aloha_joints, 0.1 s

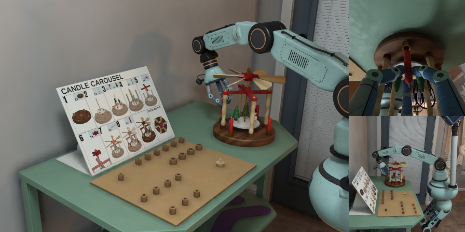R joints 17 60 42 -3 97 108, 532 -188 934, -45 4 -89, -51 -83 22, 18, tips 0 -11 146, 11 11 146, -21 12 146. Torso joints 277. Base. Camera -252 1140 1436, 58 -74 -35, -78 -62 2
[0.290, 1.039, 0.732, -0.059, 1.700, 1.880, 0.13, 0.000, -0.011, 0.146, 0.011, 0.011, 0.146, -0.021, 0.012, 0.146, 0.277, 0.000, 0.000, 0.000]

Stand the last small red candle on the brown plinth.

[0.286, 1.039, 0.738, -0.067, 1.695, 1.887, 0.02, 0.000, -0.004, 0.143, 0.006, 0.003, 0.142, -0.020, 0.012, 0.146, 0.277, 0.000, 0.000, 0.000]
